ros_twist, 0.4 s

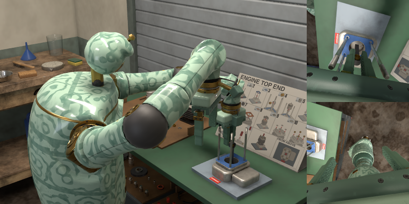R 400 -231 346, 0 0 -100, -44 -90 0, 110. L 535 83 145, 0 0 -100, 83 55 0, 15. Base. Camera 242 -1201 833, 2 93 -38, 100 -3 -3

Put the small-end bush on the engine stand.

right_twist: {linear: {x: 0.000, y: 0.000, z: 0.000}, angular: {x: 0.00, y: 0.00, z: 0.00}}
right_gripper: {position: 0.110}
left_twist: {linear: {x: -0.002, y: -0.001, z: 0.000}, angular: {x: 0.00, y: 0.01, z: 0.00}}
left_gripper: {position: 0.030}
cmd_vel: {linear: {x: 0.000, y: 0.000}, angular: {z: 0.000}}
